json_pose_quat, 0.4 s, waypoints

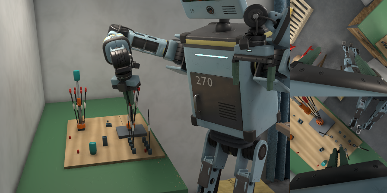R 389 -210 233, -29 -14 -95, -43 90 0, 8. L 322 334 378, 0 0 -100, 0 -100 0, 110. Base. Camera 1262 924 625, -62 -74 -25, -76 65 -4
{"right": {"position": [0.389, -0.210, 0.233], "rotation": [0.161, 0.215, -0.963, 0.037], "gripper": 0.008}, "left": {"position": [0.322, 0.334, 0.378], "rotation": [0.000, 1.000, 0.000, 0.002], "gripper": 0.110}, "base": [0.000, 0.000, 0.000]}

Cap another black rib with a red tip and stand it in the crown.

{"right": {"position": [0.389, -0.210, 0.217], "gripper": 0.000}, "left": {"position": [0.322, 0.333, 0.377], "rotation": [0.000, 1.000, 0.000, 0.001]}}
